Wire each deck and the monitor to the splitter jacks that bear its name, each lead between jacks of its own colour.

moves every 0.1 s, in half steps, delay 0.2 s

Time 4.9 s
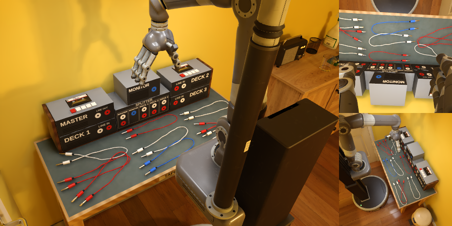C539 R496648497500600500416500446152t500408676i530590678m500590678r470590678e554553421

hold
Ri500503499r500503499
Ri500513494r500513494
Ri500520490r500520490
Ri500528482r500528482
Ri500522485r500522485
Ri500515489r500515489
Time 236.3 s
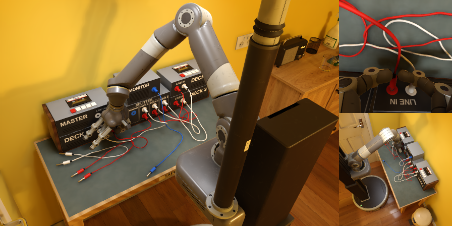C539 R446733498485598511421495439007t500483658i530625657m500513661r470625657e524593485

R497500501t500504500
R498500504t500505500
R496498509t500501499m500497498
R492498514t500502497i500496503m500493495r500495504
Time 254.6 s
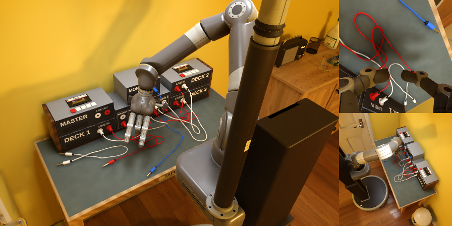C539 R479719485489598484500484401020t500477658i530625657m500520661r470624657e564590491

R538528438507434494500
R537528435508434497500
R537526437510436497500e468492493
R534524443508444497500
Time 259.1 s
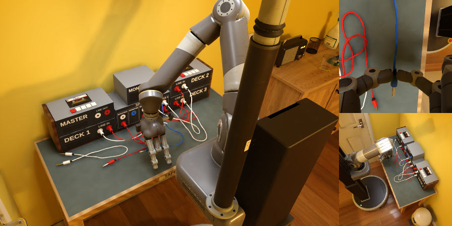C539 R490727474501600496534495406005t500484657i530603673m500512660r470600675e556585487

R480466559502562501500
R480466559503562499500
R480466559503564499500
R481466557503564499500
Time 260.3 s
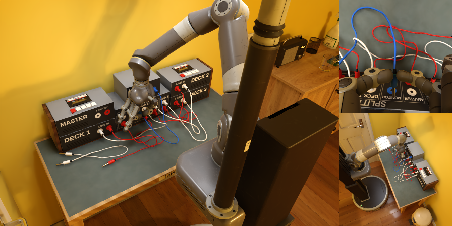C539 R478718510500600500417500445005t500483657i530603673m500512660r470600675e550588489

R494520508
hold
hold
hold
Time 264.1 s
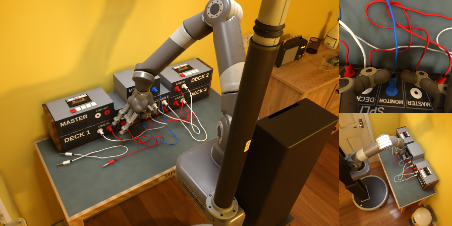C539 R474726515489598514421500439019t500478658i530618663m500520660r470621661e548586487

Rt500504500i500505495m500496500
R499500502t500505500m500495500r500502498
Rt500505500i500502498m500495500
Rt500504500m500495500
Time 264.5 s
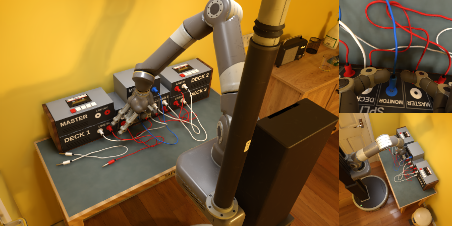C539 R474726515489598514421500439018t500478658i530623659m500519660r470624658e548586487

Rt500503500m500495500
Rt500503500m500495500
Rt500504500m500495500
Rt500504500m500495500
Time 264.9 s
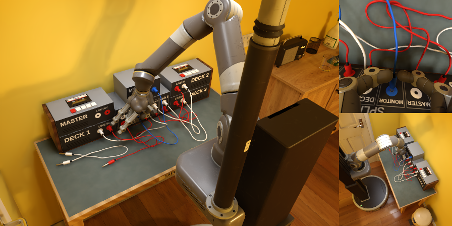C539 R474726515489598514421500439005t500483658i530625657m500512660r470625657e548586487

Rt500504500
R499500502t500500499m500499499
Rt500502498i500498502m500496497r500498502
Rt500503497i500493506m500492495r500493506
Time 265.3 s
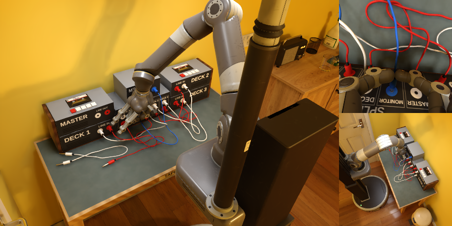C539 R474726515489598514421500439000t500486659i530625657m500509661r470625657e548586487

R499500502t500505497m500491495
Ri500493506r500493506
R497500503i500492506m500491495r500492506
R494500508i500492506r500492506e503508508
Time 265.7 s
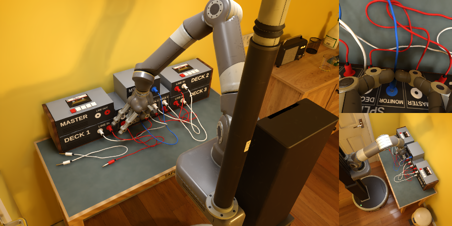C539 R474726515489598514421500439000t500486658i530619662m500509660r470618663e548587487

R489498515i500492506r500492506
R488498519t500506497i500492505r500492505
R484498524i500492505m500491495
R482496527i500495503r500497502
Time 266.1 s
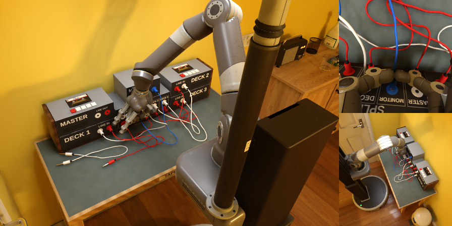C539 R473726517490599514421500439000t500486658i530611668m500508660r470611668e548588488

R482496527i500494503r500496502
R487496521
hold
R489496515i500496502r500497502
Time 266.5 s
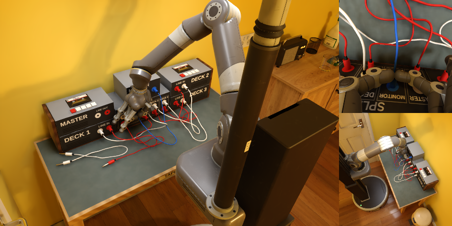C539 R472726519490599513420500439000t500486658i530603673m500508660r470604672e547590490

R494496510i500496502r500496502
R495496507
R498498504i500497501r500499500
R499498502r500499500
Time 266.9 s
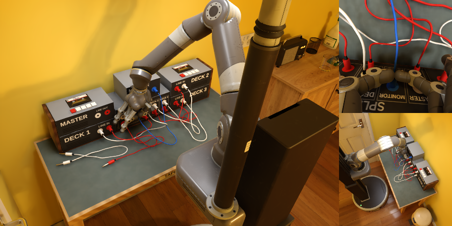C539 R472726519490599514421500439000t500486658i530597675m500508660r470599675e547589489

Ri500498501r500498500
hold
Rr500497501
Rm500491495
R499498502t500500498i500507496m500499497r500506497
R500498500t500490500i500520488m500512500r500520489
R501498498t500482500i500521487m500522500r500522487
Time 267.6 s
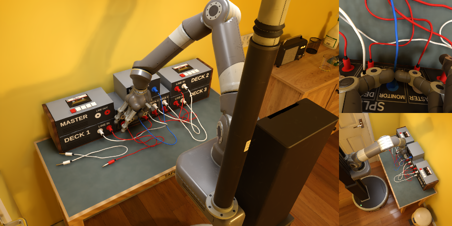C539 R472726519489598514421500439000t500486658i530595677m500508660r470595676e547589489

R503496497t500480501i500516490m500522501r500520487
R505488493i500513490r500513489
R506476492t500493500i500510492
R505458487t500498500
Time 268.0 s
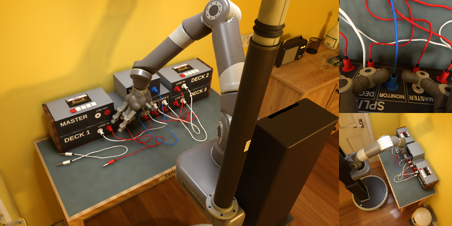C539 R472725518489598514421500439034t500470659i530616664m500527660r470619662e548588488

R500446485r500503497
R479446476502498501500t500501500r500503497
R455458467501498503500r500503497e490484483
R426488454500498504500e463502496
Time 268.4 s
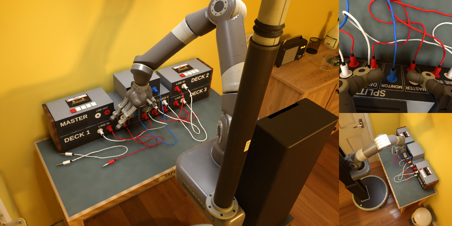C539 R472715516489598515421500439042t500466658i530624657m500531660r470619662e550581482

R408516445502498505500r500506494e432516502
R399530439504498506500r500507494e419520502
R401530440505498509500e417524496
R404530439503498508500r500503497e419526493
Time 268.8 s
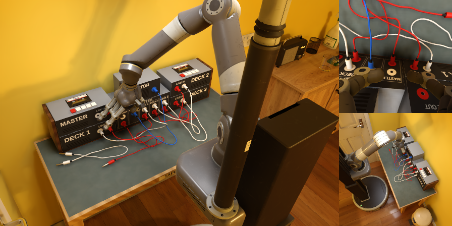C539 R455714505485598516422498438041t500467658i530624657m500531660r470618663e537583482

R404528439503498508500r500503497e418530488
R399528439503496508500r500503497e418532484
R401530440505496509500r500503497e419536482
R403530441505498509500r500503497
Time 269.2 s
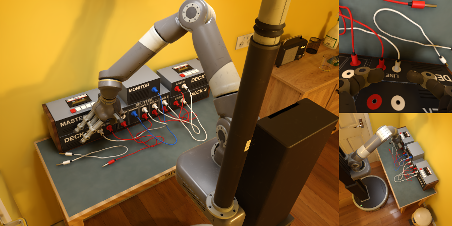C539 R433721491480596518423496436041t500467658i530624657m500531660r470620661e519590480

R403528445503498508500r500503497
R408524456503498508500r500503497
R419520471504498506500
R439516486502498505500r500503497
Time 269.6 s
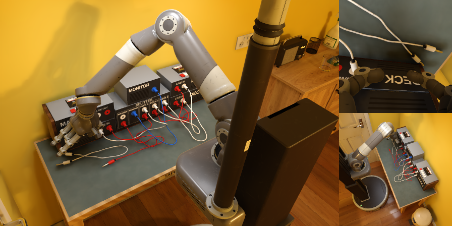C539 R411727479475595520424494435041t500467658i530624657m500531660r470620662e502600474

R458510496r500503497
R480504501r500506494
R493500501
hold
